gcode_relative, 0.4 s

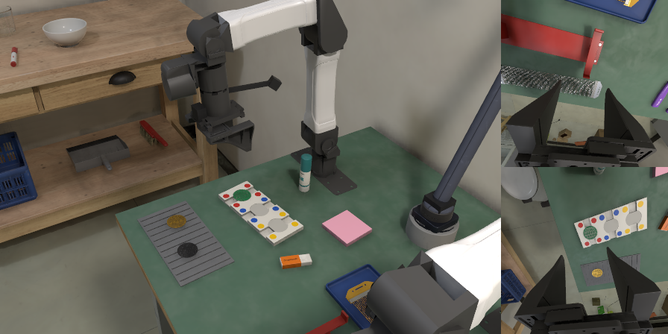R 285 -321 955, -8 2 -100, -2 100 2, 72. L 399 293 926, 1 0 -100, -3 100 0, 75. Camera 705 458 1535, -40 -70 -60, -87 50 0

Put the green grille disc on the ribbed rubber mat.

T1 G91 G1 X0.5 Y0.6 Z-8.6 A-0.7 B-0.4 C-11.7 S67.0
T2 G91 G1 X0.1 Y-0.1 Z0.0
